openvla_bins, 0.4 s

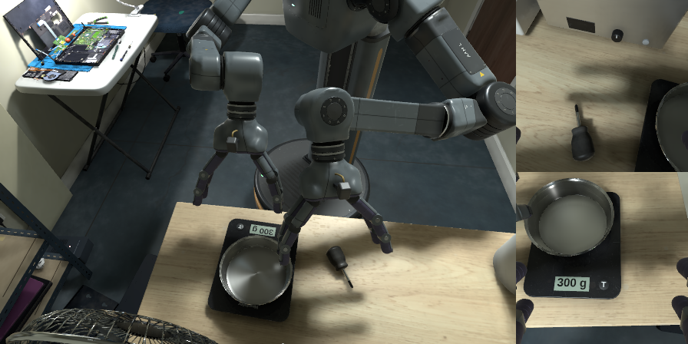R -42 59 726, -4 95 30, -99 -8 11, 151, tips 22 -87 176, 22 87 176, -22 87 176, -22 -87 176. L 145 149 639, 9 97 21, -99 10 -4, 151, tips 22 97 170, 22 -97 170, -22 -97 171, -22 97 170. Camera 1586, -3 -64 -77

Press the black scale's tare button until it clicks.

128 128 127 129 128 128 255 128 128 128 128 128 128 128 128 128 128 128 128 148 121 139 124 101 96 255 128 128 128 128 128 128 128 128 128 128 128 128
